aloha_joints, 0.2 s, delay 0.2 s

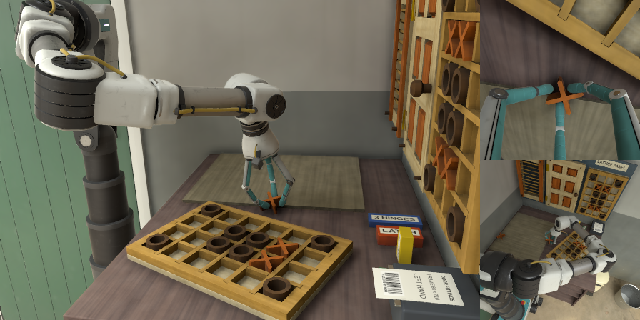R joints 66 57 -80 99 -99 64 69, 528 -174 29, 16 27 -95, -87 49 -1, 27, tips 0 -20 199, 18 10 200, -17 10 200. Torso joints 442. Base. Camera 600 -1120 458, -15 93 -32, 99 14 -4
[1.154, 0.998, -1.396, 1.728, -1.723, 1.121, 1.206, 0.16, 0.000, -0.020, 0.199, 0.018, 0.010, 0.200, -0.017, 0.010, 0.200, 0.442, 0.000, 0.000, 0.000]

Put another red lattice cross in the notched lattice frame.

[1.154, 0.998, -1.396, 1.734, -1.726, 1.121, 1.212, 0.11, 0.000, -0.017, 0.199, 0.014, 0.008, 0.199, -0.013, 0.007, 0.199, 0.442, 0.000, 0.000, 0.000]
